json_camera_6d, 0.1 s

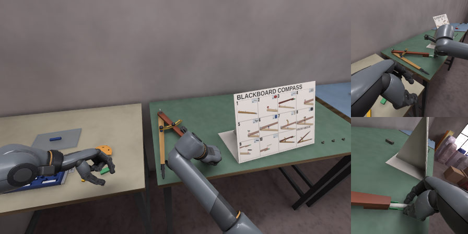R 132 186 710, -7 63 78, 98 -11 17, 0, tips 16 36 124, 24 56 125, 6 44 69, -13 41 61. L -220 183 515, 48 77 42, -34 60 -72, 12, tips 17 -26 124, 25 -66 125, 6 -44 75, -13 -40 66. Base. Head -10 39. Camera 611, 0 -77 -64
{"right": {"position": [0.132, 0.186, 0.710], "rotation": [-0.192, -0.773, 0.605, 0.979, -0.109, 0.172], "gripper": 0.000, "thumb": [0.016, 0.036, 0.124], "index": [0.024, 0.056, 0.125], "middle": [0.006, 0.044, 0.069], "ring": [-0.013, 0.041, 0.061]}, "left": {"position": [-0.220, 0.183, 0.515], "rotation": [0.813, -0.203, -0.545, -0.336, 0.602, -0.725], "gripper": 0.012, "thumb": [0.017, -0.026, 0.124], "index": [0.025, -0.066, 0.125], "middle": [0.006, -0.044, 0.075], "ring": [-0.013, -0.040, 0.066]}, "base": [0.000, 0.000, 0.000], "head": [-0.183, 0.689]}

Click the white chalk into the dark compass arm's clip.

{"right": {"position": [0.135, 0.190, 0.713], "rotation": [-0.192, -0.768, 0.610, 0.980, -0.112, 0.167], "gripper": 0.000, "thumb": [0.018, 0.049, 0.120], "index": [0.023, 0.046, 0.121], "middle": [0.006, 0.044, 0.067], "ring": [-0.013, 0.041, 0.059]}, "left": {"position": [-0.220, 0.183, 0.515], "rotation": [0.814, -0.203, -0.545, -0.336, 0.601, -0.726], "gripper": 0.012, "thumb": [0.017, -0.027, 0.124], "index": [0.025, -0.067, 0.125], "middle": [0.006, -0.044, 0.075], "ring": [-0.013, -0.040, 0.066]}, "base": [0.000, 0.000, 0.000], "head": [-0.182, 0.690]}
